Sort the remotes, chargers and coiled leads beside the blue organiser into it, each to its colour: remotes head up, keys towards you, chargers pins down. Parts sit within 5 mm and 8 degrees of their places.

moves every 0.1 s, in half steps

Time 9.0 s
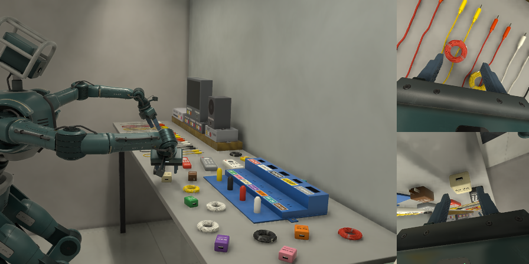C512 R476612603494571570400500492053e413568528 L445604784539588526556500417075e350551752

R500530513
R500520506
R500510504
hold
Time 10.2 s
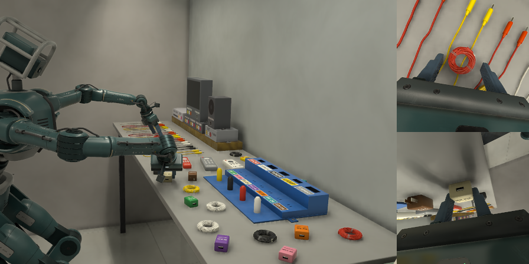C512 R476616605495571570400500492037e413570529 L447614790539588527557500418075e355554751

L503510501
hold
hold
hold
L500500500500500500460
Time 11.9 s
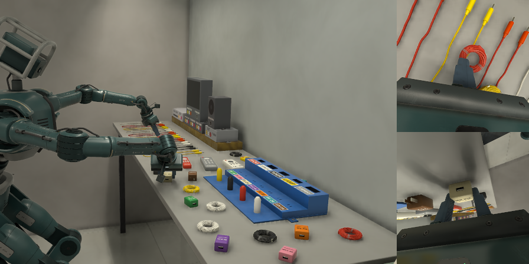C512 R476616605495571570400500492037e413570529 L447615790539588527557500418000e356555751

R499476498496494500500 L500476496
R500462494493488498500 L502462478500502500500
R499458485486478497500 L505462449500506500500
R498458477480470497500 L506470419500508500500
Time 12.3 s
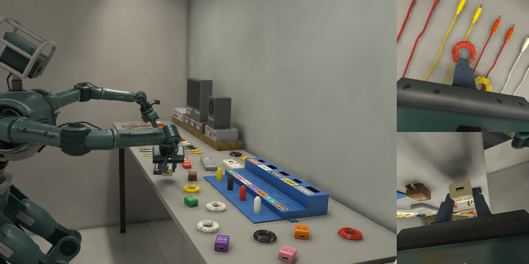C512 R476609603488576563402501481037e415566532 L448608783539588526554500416000e354552751

R500458470479468495500 L508478399500508500500e489476500
R503458467478468493500 L510482388500506500500
R504460464478466493500 L510482383500508500500
R506460464479466491500 L509486386500508500500
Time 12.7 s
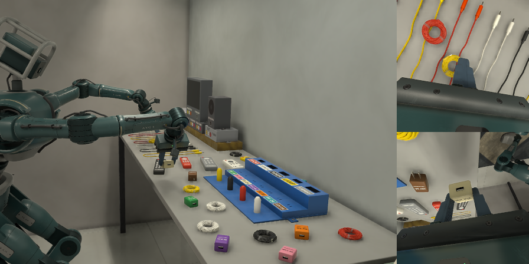C512 R476600596478586547409500458037e418559540 L450604760541588524550500413000e352548751

R506462464479468491500 L509490386498508501500
R507462461481468488500 L510490381498508501500
R508462463481468488500 L509490386500508500500e531474480
R510460462482468485500 L510492383500508500500
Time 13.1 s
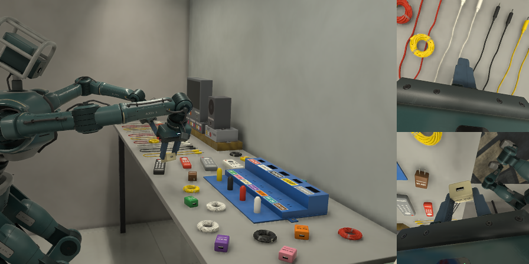C512 R478592588477593529421500438037e419552547 L452602736542588522545500411000e357544748

R511462462482468485500 L510492383500508500500
R511464462484468485500 L508494384499508503500
R512462464486468484500 L508494384499508503500
R514462463486468484500 L511494385500508500500e550476456
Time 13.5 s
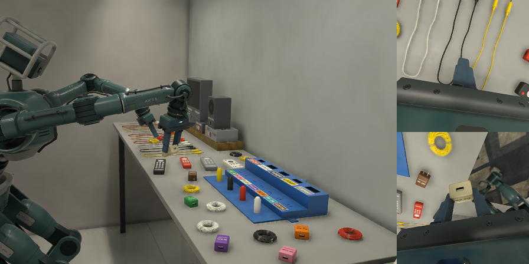C512 R481584580483598514438500422037e419546551 L454601712543588519540500408000e367540742

R514462463487468481500e490466502 L511496385500508500500e551474453
R514460463487466481500 L510494383500508500500e551478447
R514460463489468481500 L509494386500508500500e551484443
R515460465491468480500 L510496383500510500500e550484439
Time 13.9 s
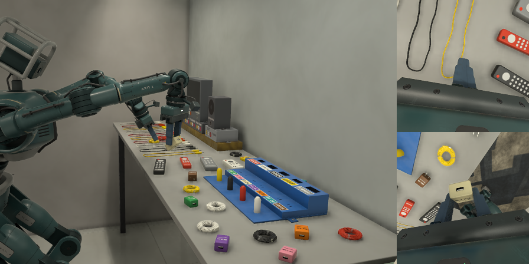C512 R484576572495600502458500409037e417540550 L457600687544588517535501406000e378535730

R516462462492468479500 L511496385498508501500e550488433
R515460465492468479500 L511494385498508501500e548490429
R515458467494468477500 L510496383500508500500e546494423
R516460468496468478500 L511496385499508498500e541496421
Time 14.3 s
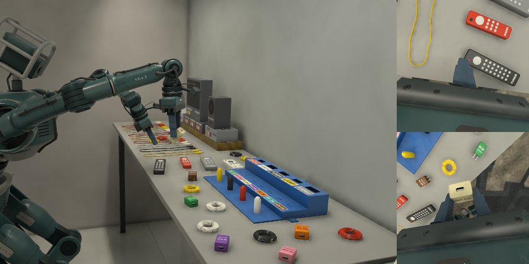C512 R487567565510599497481500402037e414535544 L459599663545588514529501404000e388533715

R516460468496468478500 L511496385499508498500
R516458468498468477500 L511496385500508500500
R514458469498468477500 L509498386500508500500
R512460470501470478500 L509498386500508500500
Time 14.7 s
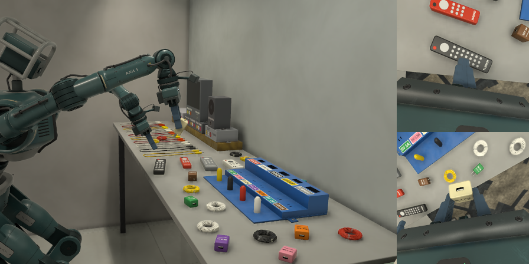C512 R490558558526596500504499400037e410533537 L461598639545588512524500403000e396534697

R514464474501472480500 L510498383499508498500
R510472481501480485500 L510498388499508498500
R505486492 L510498394498508501500
L509498409498508501500
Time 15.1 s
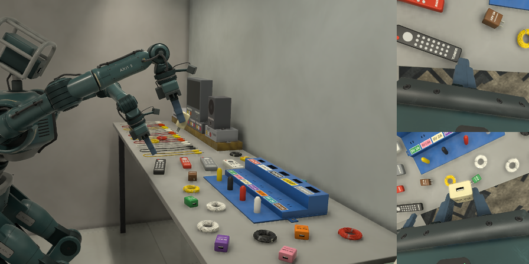C512 R492554555534594505516499401037e407533532 L464597616546589509519500402000e399538677

R500502500500500500500 L508500429
L504498452499504498500
L501498480
L500500496
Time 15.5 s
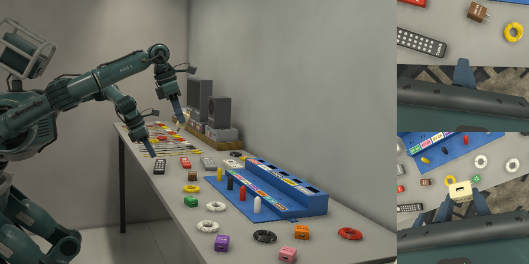C512 R492554555534594505516499401037e407533532 L464597608546588507516500401000e399540667

hold
hold
R492508514 L496500518500500500540
R483518528 L489500538500498500540
R474526544501500497500 L482500562500494500540
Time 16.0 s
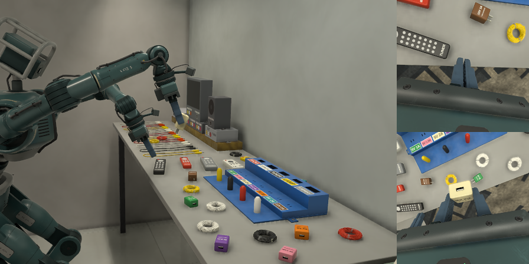C512 R490556558534594504516499401037e406533530 L463597611546588508517500401007e399539671

R468532557502500495500 L477502577500488500540e493470569
R464540569504498488500e479512461 L471502596500478500540
R461544578504498482500 L466502604500470500540
R458546584504500477500 L465502609501466502540
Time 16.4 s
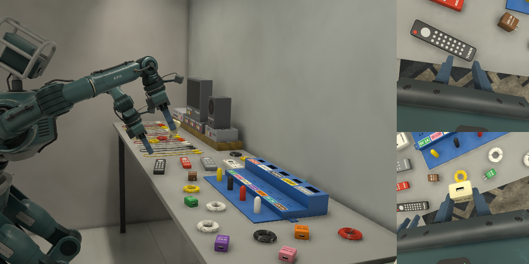C512 R483563571543590506516499401037e403536523 L458598630545588514530499405043e397533686

R457548586504500477500 L466502611501466502532
R457548586505500479500 L466502611501466502500
R457548586505500479500e505506502 L465500613502466499500
R456548584502500478500e511500513 L466502611502466499500
